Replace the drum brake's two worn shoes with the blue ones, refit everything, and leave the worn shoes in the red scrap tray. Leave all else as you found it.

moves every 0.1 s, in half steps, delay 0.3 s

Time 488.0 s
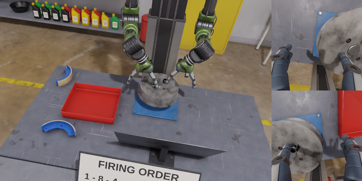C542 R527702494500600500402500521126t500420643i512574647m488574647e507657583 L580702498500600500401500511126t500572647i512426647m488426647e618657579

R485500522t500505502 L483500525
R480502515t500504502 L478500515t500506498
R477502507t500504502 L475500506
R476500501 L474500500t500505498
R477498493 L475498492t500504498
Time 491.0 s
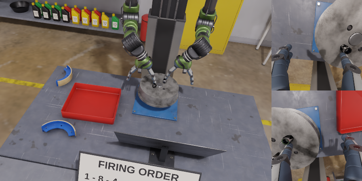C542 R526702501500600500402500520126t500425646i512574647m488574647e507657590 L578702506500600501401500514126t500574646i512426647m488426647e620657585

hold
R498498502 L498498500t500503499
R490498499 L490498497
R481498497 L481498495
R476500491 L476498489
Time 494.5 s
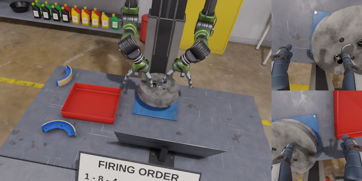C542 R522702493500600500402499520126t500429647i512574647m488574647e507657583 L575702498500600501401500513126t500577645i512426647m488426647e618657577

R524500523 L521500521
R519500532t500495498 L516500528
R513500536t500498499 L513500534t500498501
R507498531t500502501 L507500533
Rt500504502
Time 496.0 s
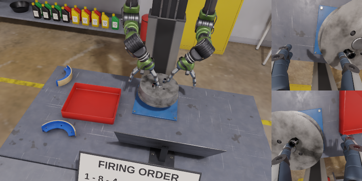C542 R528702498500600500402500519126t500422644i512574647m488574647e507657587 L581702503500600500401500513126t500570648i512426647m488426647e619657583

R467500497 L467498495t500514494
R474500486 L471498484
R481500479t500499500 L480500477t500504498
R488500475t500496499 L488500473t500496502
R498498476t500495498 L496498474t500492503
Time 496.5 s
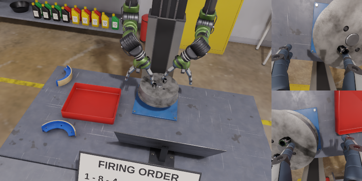C542 R523702500500600500402500519126t500430647i512574647m488574647e507657589 L575702505500600500401500514126t500582642i512426647m488426647e619657583

R505498477 L505498477t500492503
R511498480t500496499 L511498480t500495502
R518498483t500495498 L517500481t500496502
R523500491 L521500489
R526500498 L524500497
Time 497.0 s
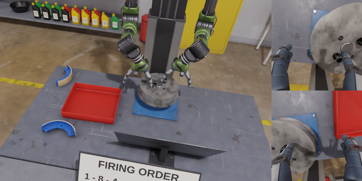C542 R521702495500600500402500520126t500429647i512574647m488574647e507657584 L573702499500600501401500513126t500578644i512426647m488426647e618657578

R525498506t500496498 L525498506t500498501
R525498517 L522498515t500501500
R520498525t500496499 L518498524
R513500532 L512498529
R505500538 L505500536
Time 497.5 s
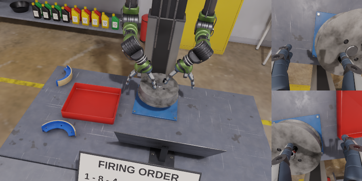C542 R525702492499600500402499520126t500425645i512574647m488574647e507657581 L578702497500600500401500513126t500574646i512426647m488426647e617657577

R497500537t500504502 L498500541
R489500534t500506503 L487500538t500505498
R480500527t500508503 L480498527t500506497
R474502516t500509503 L472500516t500509496
R470502504t500509503 L468500505t500510495
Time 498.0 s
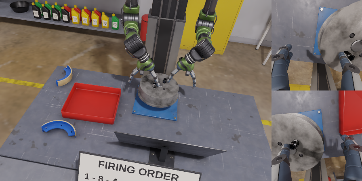C542 R528702497500600500402500520126t500418643i512574647m488574647e507657586 L581702502500600500401500512126t500570648i512426647m488426647e619657583

R469502494 L471498492t500510495
R474500486 L473498482
R479500479 L480498475
R486500472 L488500471
R496500470t500498500 L496500470t500499501
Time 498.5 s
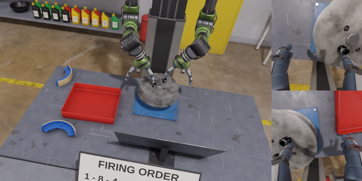C542 R523702500500600500402500519126t500428646i512574647m488574647e507657589 L576702505500600501401500514126t500577644i512426647m488426647e620657584

R504498473t500496499 L502500473t500497502
R511498480 L509498478t500495503
R516498486t500496499 L516498486t500494503
R521498493 L521498491t500497502
R524500499t500497499 L524498499
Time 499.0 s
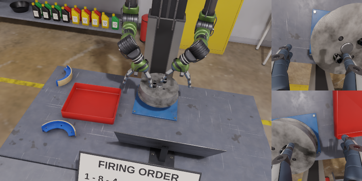C542 R521702494500600501402500520126t500429647i512574647m488574647e507657583 L574702498500600501401500513126t500579643i512426647m488426647e618657578

R521498503 L520498501
Rt500498499 L513500504t500499500
R507498505
Rt500498498
hold
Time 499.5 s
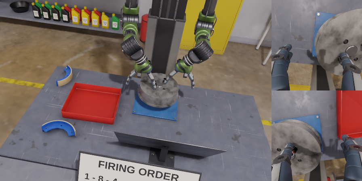C542 R525702492500600500402499520126t500425646i512574647m488574647e507657581 L578702497500600500401500513126t500576646i512426647m488426647e617657577

L501498504
R501498508 L503498506
R509498517 L508498515
R514498528t500499500 L514498526
R515500536 L515500534t500501499
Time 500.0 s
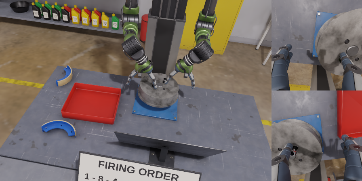C542 R526702492499600500402499520126t500424645i512574647m488574647e507657581 L578702497500600500401500513126t500574646i512426647m488426647e617657578

R510500543t500501501 L510500543
R502500542t500504502 L503500546t500503499
R492500540t500506503 L492498540t500506498
R482500527t500507504 L482498527t500506498
R478502515t500505502 L476500514t500506497
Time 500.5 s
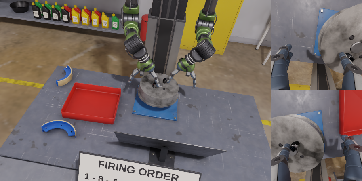C542 R529702496500600500402500521126t500419643i512574647m488574647e507657586 L581702501500600500401500511126t500571647i512426647m488426647e618657582

R476500503t500501500 L474500504t500501500
R478500499 L477500497t500499501
R479498493 L479498493t500498501
R480498487t500499500 L482498486
R485498480 L485498478
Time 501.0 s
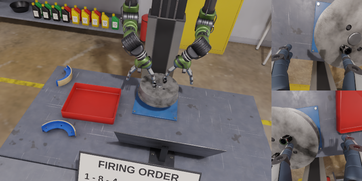C542 R525702501500600500402500520126t500426646i512574647m488574647e507657590 L577702506500600500401500513126t500576645i512426647m488426647e620657585

R488498471 L490498471
R497500466 L497500466
R507500465t500497499 L507500465
R517500475 L518502471t500496502
R524498484t500495498 L526500482t500494502
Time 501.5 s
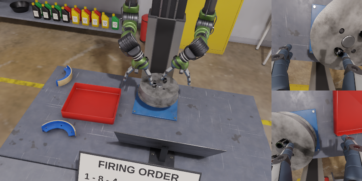C542 R521702498500600500402500519126t500427647i512574647m488574647e507657587 L573702503500600500401500514126t500577644i512426647m488426647e619657581

R528498498t500494497 L530500496t500494503
R529498508t500494497 L529500506t500494503
R527498516t500495497 L526500514t500494502
R524500525 L524500523t500495502
R517500532 L519500532
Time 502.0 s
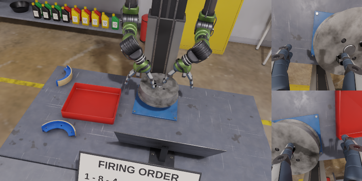C542 R524702493500600500402500520126t500426646i512574647m488574647e507657582 L576702497500600500401500513126t500576645i512426647m488426647e617657578

R509500535t500502501 L511500537t500499500
R501500534t500504502 L501498534t500503499
R492500529t500505503 L492498529t500504498
R487500522t500505503 L487500522t500505498
R484500516 L484500514
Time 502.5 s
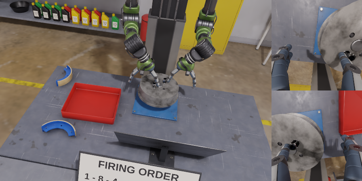C542 R528702497500600500402500520126t500420643i512574647m488574647e507657586 L581702502500600500401500512126t500570647i512426647m488426647e619657583

R488500512 L487500510
Lt500501500
hold
L499498504
Rt500499499
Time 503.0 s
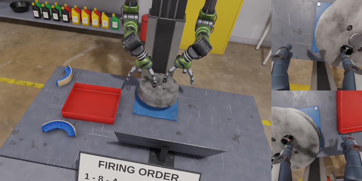C542 R526702501500600500402500520126t500425646i512574647m488574647e507657590 L578702506500600500401500513126t500575645i512426647m488426647e620657585

hold
hold
R500478500t500504500i500496500m500496500 L500484502
R502458500500502500500t500512500i500488500m500488500 L500466502t500495500i500504500m500504500
R514450496500510500500t500512500 L500454502t500488500i500512500m500512500
R527458490500520500500t500511499i500490499m500490499 L500454502t500488500i500512500m500512500
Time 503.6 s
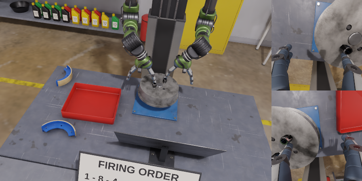C542 R526702501500600500402500520126t500425645i512574647m488574647e507657590 L578702506500600500401500513126t500576645i512426647m488426647e620656586

R540474484500530500500t500511500i500489500m500489500 L500466502t500489500i500511500m500511500
R547488479500536498500t500512500i500489500m500489500 Lt500489500i500511500m500511500
R549496479500538500500t500512500i500488500m500488500 Lt500489500i500511500m500511500
R549500479498538500500t500512500i500489500m500489500 Lt500489500i500511500m500511500
R549500479498538500500t500512500i500488500m500488500 Lt500489500i500511500m500511500
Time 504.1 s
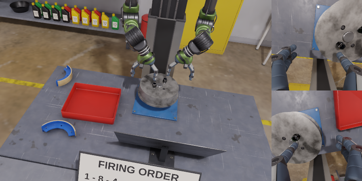C542 R528695500500600500404499527103t500439645i512559647m488559647e507657588 L578695506500600500401500513108t500564646i512438647m488438647e620657584

R547502479498536498500t500512500i500488500m500488500 Lt500489500i500511500m500511500
R540510482500530498500t500512500i500488500m500488500 Lt500489500i500511500m500511500
R529522488500524500500t500512500i500488500m500488500 Lt500489500i500512500m500512500
R518532495t500512500i500488500m500488500 Lt500488500i500512500m500512500
R508534499t500502500i500498500m500498500 Lt500488500i500512500m500512500
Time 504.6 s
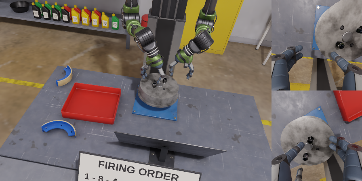C542 R540694494500600500416499555063t500460646i512540647m488540647e507657586 L578694506500600500401500513072t500545646i512456647m488456647e620657584

R503524504t500506499i500495499m500495499 Lt500497499i500502499m500502499
R498512502t500501500i500498500m500498500 Lt500493498i500506499m500506499
Rt500506499i500495499m500495499 Lt500498500i500501500m500501500
Rt500502500i500497500m500497500 Lt500493499i500505499m500505499
Rt500504500i500495500m500495500 Lt500498500i500502500m500502500
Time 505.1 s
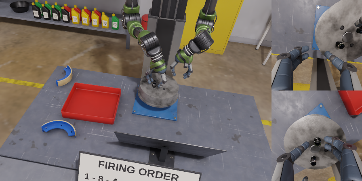C542 R544700493500600501423499563040t500472646i512528647m488528647e508657586 L578694506500600500401500513042t500530646i512471647m488471647e620657584

Rt500504500 Lt500497500i500503500m500503500
Ri500496500m500496500 Lt500493498i500506499m500506499
Rt500504500i500495500m500495500 Lt500499500i500501500m500501500
Rt500504500 Lt500503501
Rt500504500i500495500m500495500 Li500498501m500498501
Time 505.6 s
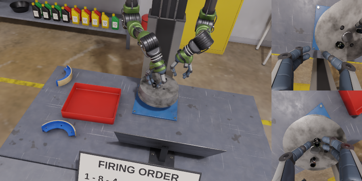C542 R543701493500600501422499563027t500478645i512522646m488522646e508657586 L578694506500600500401500513032t500524645i512475646m488475646e620657584

Rt500504500i500495500m500495500
Rt500504500i500495500m500495500 Lt500501500
Rt500499500i500495500m500495500
Rt500501499i500499499m500499499
Rt500507497i500496498m500496498
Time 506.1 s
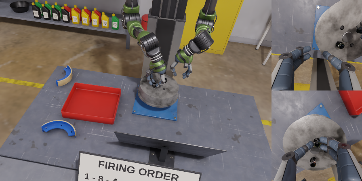C542 R543700493500600501422499563015t500483645i512516646m488516646e508657586 L578694506500600500401500513032t500525645i512476646m488476646e620657584

Rt500513495i500493497m500494497
Rt500513495i500491497m500492497
Rt500511496
Ri500490496
hold
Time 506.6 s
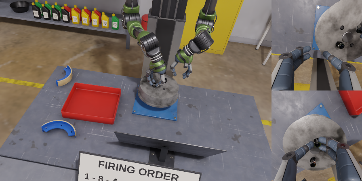C542 R543701493500600501422499563011t500486644i512514646m488513646e508657586 L578694506500600500401500513032t500525645i512476647m488476647e620657584

hold
R501474504
R497450505500502500500
R476440514500510500500
R447448526500520500500
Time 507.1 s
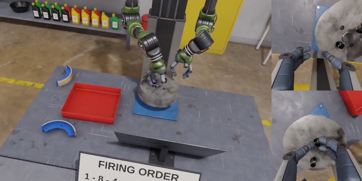C542 R544701493500600501422499563009t500487644i512514646m488512646e508657586 L578694506500600500401500513032t500525645i512476647m488476647e620657584

R417468540500532500500
R396484550500540500500
R385502555500544500500
R384516553500544500500
R400548547500538502500
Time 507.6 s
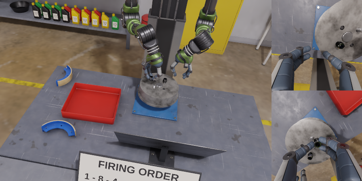C542 R536691496500600501429500570009t500487644i512514646m488512646e507657590 L578694506500600500401500513032t500525645i512476647m488476647e620657584

R421578538500530502500
R451608525500520502500
R476624514 L498500500500502500500
R493632505 L484500500500512500500
R499632504 L465500499500524500500
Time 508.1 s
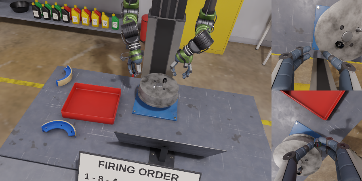C542 R514697506501600501453500588009t500487644i512514646m488512646e507656606 L578693506500600500401500513032t500525645i512476647m488476647e619657584

R500618502 L453500499500532500500
R500600502 L449500497500534500500
R500574502 L447500498500536500500
R500552502 L447498498500536500500
R500528502 L447500498500536500500
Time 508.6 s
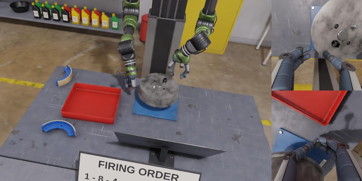C542 R511722508500600501457499590009t500487644i512514646m488512646e508655608 L574694506500600500402500521032t500525645i512476647m488476647e619657580

L451502499500534502500
L460512500500528502500
L470522500500520502500
L482532501500512500500
L494534501
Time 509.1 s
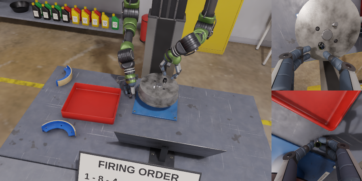C542 R511736507500600501457500590009t500487644i512514646m488512646e508656606 L562694505501600500413500548032t500525645i512476647m488476647e615657571

L500524500
Rt500509497i500489496
L500502502
Rt500507498i500492497m500495498 Lt500496500i500504500m500504500
Rt500503499i500497499m500498499 Li500505500m500505500
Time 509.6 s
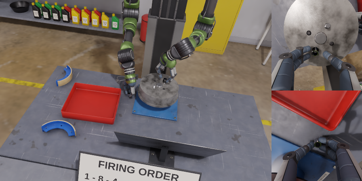C542 R511736508500600501457500590009t500487644i512514646m488512646e508656606 L558700504501600500418500557032t500525645i512476647m488476647e614657569

Rt500500499i500501500m500501500 Lt500496500i500505500m500505500
Rt500498499i500503500m500503500 Lt500496500i500505500m500505500
Rt500497500i500504500m500504500 Lt500496500i500505500m500505500
Rt500496500i500504500m500505500 Lt500496500i500505500m500505500
Rt500493501i500507500m500509501 Lt500496500i500505500m500505500
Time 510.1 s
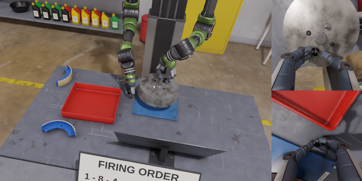C542 R511736508500600501457500590011t500485645i512514646m488512646e508656606 L558700504500600500418500557025t500522645i512480647m488480647e614657569

Rm500507501 Lt500496500i500500499m500500499
Ri500504500 Lt500496500i500499499m500499499
Lt500495500m500499500
Lt500497499i500505499m500505499
Rt500499500 Lt500494496i500510497m500510497
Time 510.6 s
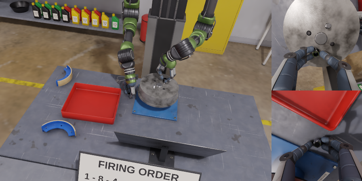C542 R511736508500600501457500590026t500478645i512522646m488521646e508656606 L558700504500600500418500557014t500516645i512485647m488485647e614657569

Lt500490495i500513496m500513496
Li500510497
hold
hold
R500474502 L500474502
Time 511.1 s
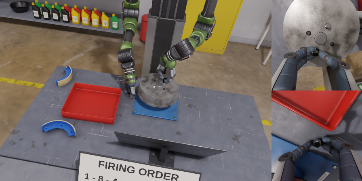C542 R511736508500600501457500590029t500476645i512523646m488522647e508656606 L558700504500600500418500557010t500513644i512486646m488485646e614657569

R500446502 L502450500500498500500
R493418507 L508440485500488500500
R484404512t500495500i500504500m500505500 L518448469500476500500
R461402526t500487500i500513500m500513500 L525468452500464500500
R439408539t500480500i500521500m500521500 L530484443500456500500
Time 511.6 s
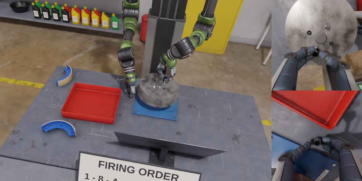C542 R511734507500600500457500590030t500476645i512523646m488523647e508656607 L558698504500600500418500557009t500513644i512487646m488486646e614657568

R422414548t500475500i500525500m500525500 L531496437500454500500
R415418553t500473500i500527500m500527500 L531498437498452500500
R413418555t500473500i500527500m500528500 L531498437498452500500
R413420555t500480501i500521500m500521500 L531498437498452500500
R415422555t500486499i500515499m500515499 L533498437500452500500
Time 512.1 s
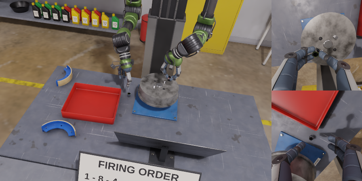C542 R502712513501600500457500590068t500457646i512542647m488542647e512654613 L563690494500600501406500534009t500513644i512487646m488486646e612657564

R418426550t500493499i500507499 L531498437500454500500
R431438542 L531500437500454498500
R446452534 L531500437498452498500
R469472521 L531498437498452498500
R486486512 L531498439498452500500
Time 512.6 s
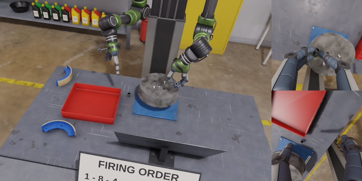C542 R483695524501600500457500590126t500426646i512574647m488574647e522653612 L569690480499600501400499499009t500513644i512487646m488486646e612656559

L531498439498454500500
L533500439498454500500
L533506437498452500500
L533514437500452500500
L529538439500454498500
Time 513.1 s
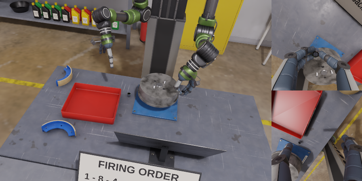C542 R476689529500600500457500590126t500425645i512574646m488575647e523654608 L576690466500600501407500464009t500513644i512487646m488486646e612655554

L528562443500458498500
L521596461498468498500
L513618476498482500500
L505634493498492500500
L502636500
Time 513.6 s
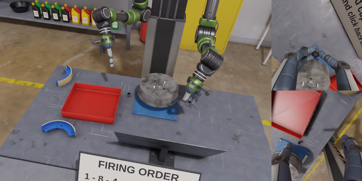C542 R476689529500600501457500590126t500425645i512574646m488575647e523654608 L582696452500600501424501435009t500513644i512487646m488486646e611654547

L501626504
L501610504
L501582504
L501556504t500493497i500506498m500508497
L501530504t500498499i500502499m500503499
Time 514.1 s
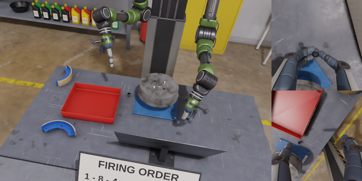C542 R476689529500600501457500590126t500425645i512574646m488575647e523654608 L584723449500600501430501429009t500513644i512487646m488486646e611653545

Lt500501500i500499500m500499500
L500502502t500502500i500498500m500498500
Lt500503500i500497500m500497500
Lt500504500i500496500m500496500
Lt500507500i500491500m500492500
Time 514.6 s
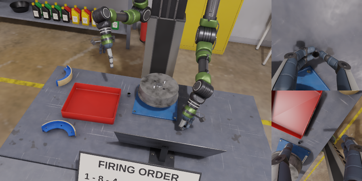C542 R476689528500600501457500590126t500425645i512574646m488575647e523654608 L584735449500600501430500429011t500514645i512486646m488486647e611652543

Lt500506501i500493500
Lt500505501m500496500
hold
hold
hold
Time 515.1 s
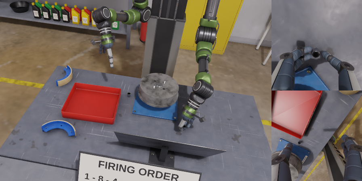C542 R476689528500600501457500590126t500425645i512574646m488575647e523654608 L584736449500600500430500429027t500522645i512478646m488477647e611652542

R516500500496486499500 L500474502
R532500497493470495500 L500450502
R546500495489460494500 L500428502
R548498497489458492500 L500416502t500505500i500496500m500496500
R548498497487458494500 L500398502t500513500i500487500m500487500
R548500497487456494500 L500384502t500520500i500480500m500480500
R548500495487456494500 L501376504t500525500i500475500m500475500
